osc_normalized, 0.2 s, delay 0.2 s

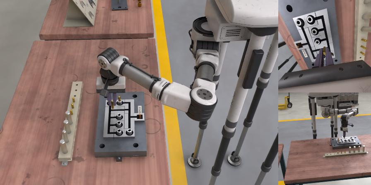R 636 141 973, 1 0 -100, 100 -5 1, 8. Base. Camera 582 1038 1895, -4 -71 -70, -100 7 -1

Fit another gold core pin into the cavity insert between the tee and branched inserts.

[-0.016, 0.012, -0.024, 0.000, 0.000, 0.000, 1.00, 0.000, 0.000, 0.000]
